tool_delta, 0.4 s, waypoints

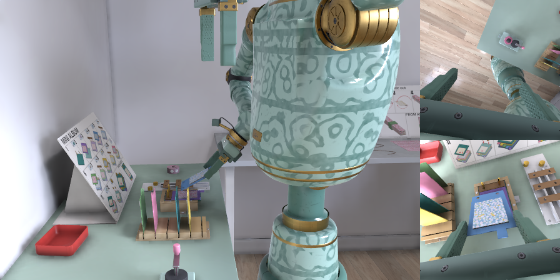R -10 417 1233, -67 74 -2, -3 0 100, 79. L 10 29 638, 0 100 0, -24 0 97, 110. Base. Camera 1321, 0 25 97, 100 1 0

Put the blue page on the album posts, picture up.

R478511528500541500495 L500500500 B500500500
